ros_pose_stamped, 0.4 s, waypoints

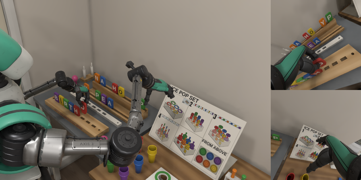R 622 -52 309, 13 11 -99, 99 -4 12, 96, tips 15 -12 123, 21 106 124, 4 106 125, -13 107 122, -28 104 102. L 408 317 127, -1 0 -100, -96 -27 1, 7, tips 15 -35 124, 24 -57 125, 6 -58 125, -10 -42 56, -22 -42 51. Base. Camera -9 -835 993, 46 70 -54, 84 -53 2
right_pose: {position: {x: 0.6215, y: -0.0518, z: 0.3093}, orientation: {x: 0.717, y: 0.692, z: 0.084, w: 0.004}}
right_gripper: {position: 0.0960}
right_thumb: {thumb_x: 0.0150, thumb_y: -0.0120, thumb_z: 0.1231}
right_index: {index_x: 0.0211, index_y: 0.1056, index_z: 0.1242}
right_middle: {middle_x: 0.0040, middle_y: 0.1063, middle_z: 0.1253}
right_ring: {ring_x: -0.0125, ring_y: 0.1067, ring_z: 0.1216}
right_little: {little_x: -0.0281, little_y: 0.1044, little_z: 0.1022}
left_pose: {position: {x: 0.4078, y: 0.3170, z: 0.1270}, orientation: {x: 0.798, y: -0.603, z: -0.003, w: 0.003}}
left_gripper: {position: 0.0072}
left_thumb: {thumb_x: 0.0153, thumb_y: -0.0354, thumb_z: 0.1238}
left_index: {index_x: 0.0243, index_y: -0.0573, index_z: 0.1254}
left_middle: {middle_x: 0.0060, middle_y: -0.0578, middle_z: 0.1249}
left_ring: {ring_x: -0.0100, ring_y: -0.0423, ring_z: 0.0562}
left_little: {little_x: -0.0217, little_y: -0.0416, little_z: 0.0507}
base: {forward: 0.0000, left: 0.0000, turn_left: 0.000}

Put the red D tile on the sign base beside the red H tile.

right_pose: {position: {x: 0.6220, y: -0.0519, z: 0.3095}, orientation: {x: 0.718, y: 0.691, z: 0.084, w: 0.004}}
left_pose: {position: {x: 0.3941, y: 0.3172, z: 0.1027}, orientation: {x: 0.797, y: -0.604, z: -0.005, w: 0.005}}
left_gripper: {position: 0.0000}
left_thumb: {thumb_x: 0.0162, thumb_y: -0.0486, thumb_z: 0.1195}
left_index: {index_x: 0.0227, index_y: -0.0499, index_z: 0.1229}
left_middle: {middle_x: 0.0054, middle_y: -0.0515, middle_z: 0.1218}
left_ring: {ring_x: -0.0104, ring_y: -0.0418, ring_z: 0.0568}
left_little: {little_x: -0.0213, little_y: -0.0416, little_z: 0.0507}
